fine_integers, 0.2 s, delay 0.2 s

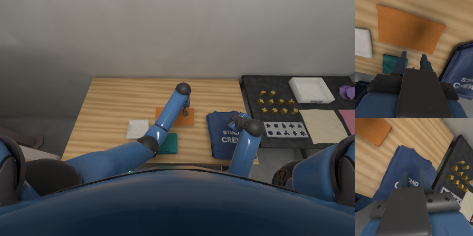R 437 -302 1056, 59 0 -81, 59 -69 42, 30. L 545 -16 987, 12 6 -99, 5 -100 -5, 39. Base. Head 0 63. Camera 94 -1 1742, 45 0 -89, 0 -100 0
43696,-30152,105646,25534,10960,8285,3014,54470,-1615,98688,-30793,-660,-1804,3927,0,0,0,14,10981

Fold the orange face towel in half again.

43519,-30947,106028,25719,10731,8170,3013,54557,-2507,98667,-30637,-93,-1635,3927,3,-3,-1,16,10982
